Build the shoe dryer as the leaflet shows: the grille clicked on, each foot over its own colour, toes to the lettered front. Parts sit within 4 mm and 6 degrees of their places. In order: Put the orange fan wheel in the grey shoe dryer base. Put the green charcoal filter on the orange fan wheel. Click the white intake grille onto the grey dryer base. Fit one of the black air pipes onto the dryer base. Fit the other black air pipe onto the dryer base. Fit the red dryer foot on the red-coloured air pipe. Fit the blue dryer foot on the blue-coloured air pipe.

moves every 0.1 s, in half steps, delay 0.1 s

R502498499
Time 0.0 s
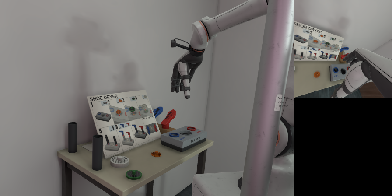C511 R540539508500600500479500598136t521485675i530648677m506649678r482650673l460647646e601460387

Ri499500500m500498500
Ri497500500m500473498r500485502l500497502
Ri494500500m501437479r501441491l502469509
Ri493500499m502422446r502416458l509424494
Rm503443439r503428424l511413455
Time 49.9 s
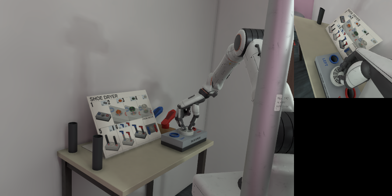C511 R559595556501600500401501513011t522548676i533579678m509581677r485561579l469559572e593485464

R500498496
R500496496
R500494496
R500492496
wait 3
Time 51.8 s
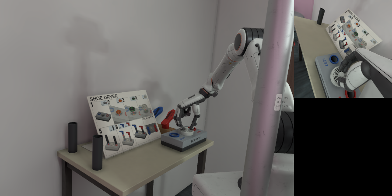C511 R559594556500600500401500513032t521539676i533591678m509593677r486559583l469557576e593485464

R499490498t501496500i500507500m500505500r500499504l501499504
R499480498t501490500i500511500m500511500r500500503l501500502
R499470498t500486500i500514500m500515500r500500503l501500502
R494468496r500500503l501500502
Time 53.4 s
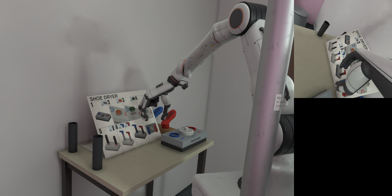C511 R511577534500598522400501497063t521524676i533609678m509609678r486557594l470556585e579469441

R408478442512490503500
R408480442512488503500
R410478441515488504500
R410480441515488504500
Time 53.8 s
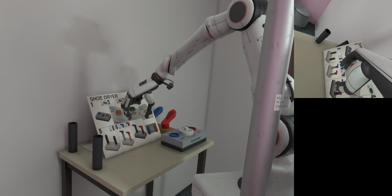C511 R490573522498595531401501489063t521524676i533609678m509609678r486557594l470556585e575466433

R410482441513488505500
R409486444513488505500
R408488447516488506500
R404488448516488506500
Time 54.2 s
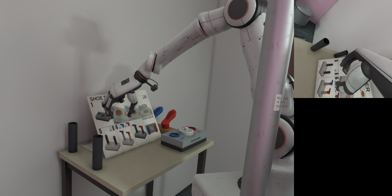C511 R470569510493591541402501481063t521524676i533609678m509609678r486557594l470556585e570465427

R402492454516486506500
R400496459514486506500
R399502469515486508500
R398506476517486507500
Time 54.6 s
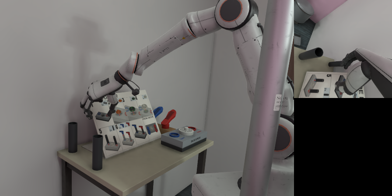C511 R447568501486585550404501472063t521524676i533609678m509609678r486557594l470556585e563467425

R400512486517486507500
R407514496515488508500
R425520505511490508500
R446520513507494505500
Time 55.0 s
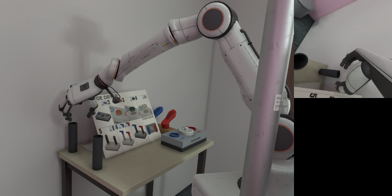C511 R426571499478578558407501464063t521524676i533609678m509609678r486557594l470556585e551474428

R468516517
R485512514
hold
R501500502501498502500
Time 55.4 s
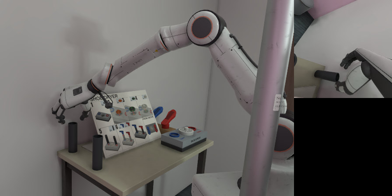C511 R419575502476577559407501462063t521524676i533609678m509609678r486557594l470556585e544479431

hold
hold
hold
hold
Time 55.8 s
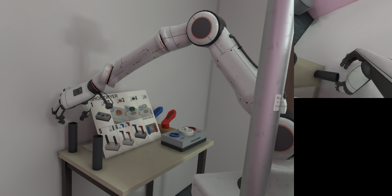C511 R419575502475577559408500461063t521524676i533609678m509609678r486557594l470556585e544480431

hold
hold
hold
R504496500
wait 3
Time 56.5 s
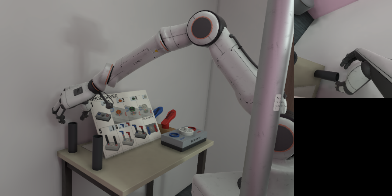C511 R419575502475577559408500461063t521524676i533609678m509609678r486557594l470556585e545480431

R503502496
R505508496
R508512494
R510512493498502501500
R507510497
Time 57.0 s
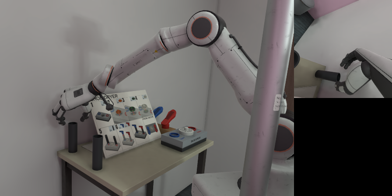C511 R420577502475577559408500461063t521524676i533609678m509609678r486557594l470556585e544480431

R502508504
hold
hold
hold
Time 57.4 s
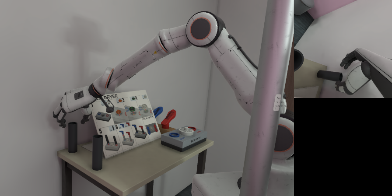C511 R420579502476577559407500462063t521524676i533609678m509609678r486557594l470556585e544480432

hold
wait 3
R499506503t500499500m500501500
R497512508
R495518513
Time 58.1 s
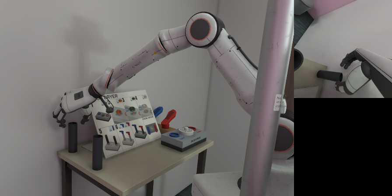C511 R420580502476577559407500462063t521524676i533609678m509609678r486557594l470556585e544481432

R494518516
R494520516
R494520516
R496520515
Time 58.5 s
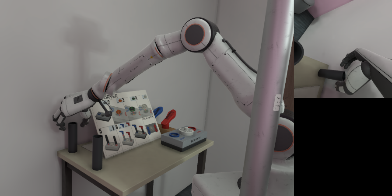C511 R418585506476577559407500462064t521524676i533609678m509610678r486557594l470556585e541484435

R496520515
R495514513
R497508508
R500500504
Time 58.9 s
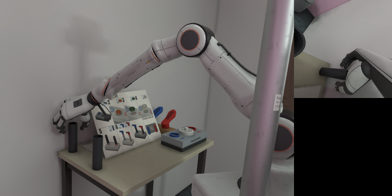C511 R417589509476577559407500462064t521524676i533609678m509610678r486557594l470556585e538488437

hold
hold
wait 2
Rt500505500i500495500m500495500
hold
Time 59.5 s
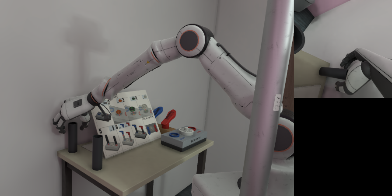C511 R417590510476577559407500462064t521524676i533609678m509610678r486557594l470556585e538488438

Ri500495500m500495500
Rt500504500i500495500m500495500
Rt500504500i500495500m500495500
Ri500495500m500495500
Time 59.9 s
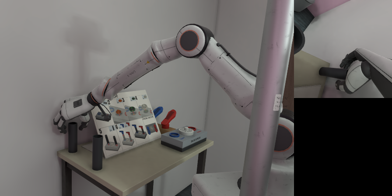C511 R417590510476577559407500462053t521529676i533603678m509604678r486557594l470556585e538488438

Rt500504500i500495500m500495500
Rt500504500i500495500m500495500
Rt500504500i500495500m500495500
Rt500504500i500495500m500495500
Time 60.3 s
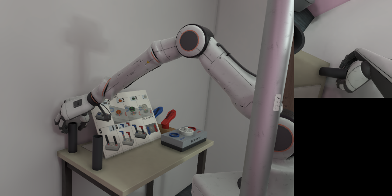C511 R417590510476577559407500462042t521533677i533596678m509597678r486557594l470556585e538488438

Rt501500500i501500500m500495500
Rt500499500i500501500m500495500
Rm500499500
Rt500510498i499494499m500497498r500500499l500500499
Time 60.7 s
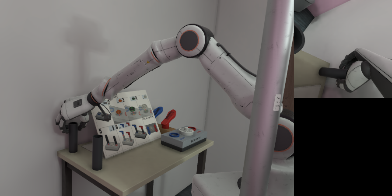C511 R417589510476577559407500462038t521533677i534594678m509592678r486557594l470556585e538488438

Rt501518496i499491498m500495497r500500496l500500496
Rt501513498i500494499m500496499l501500496
Rt501513498i499494499m500495499r500500496l501501496
Rt501515497i499492498m500494498r500500496l501501496
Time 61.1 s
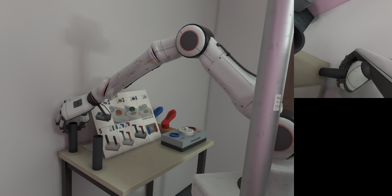C511 R417589510476577559407500462035t521536676i534593678m509592678r486557591l470556582e538488438

Rt501516497m499492497r500500496
Rt502517496i499490497m499491496r500501496l500501497
Rt502518496m499491497r500501496l500501497
R504494498i499490498r500501496l500501497
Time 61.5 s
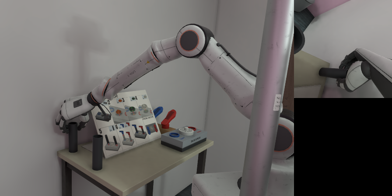C511 R417589510476577559407500462034t521536677i534593678m509591678r486557586l470557578e538488438

R504486498t502519495r500501496l500501497
R502470495m500491497l500501497
R506454488t502520495i498489497r499502498
R511438477m500490496r499502498
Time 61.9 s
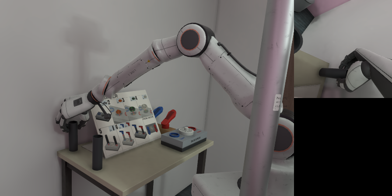C511 R417587510476577559407500462034t521537676i534593679m509591678r486558581l469559574e539487437

R518424465500502500500t502520495
R526414457500506500500t502522495i498488497m500489496r500502499
R537410453500508500500t502523494i498487496
R551412458500510500500
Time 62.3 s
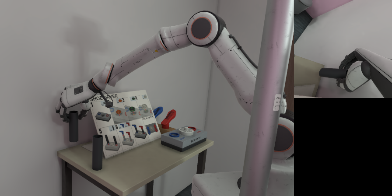C511 R420572503476577560407499464034t521537676i534593678m509591678r486560580l469559572e546478430

R563414465500512500500m499489496
R572422474499512498500
R580430486499514498500
R589438500499518498500
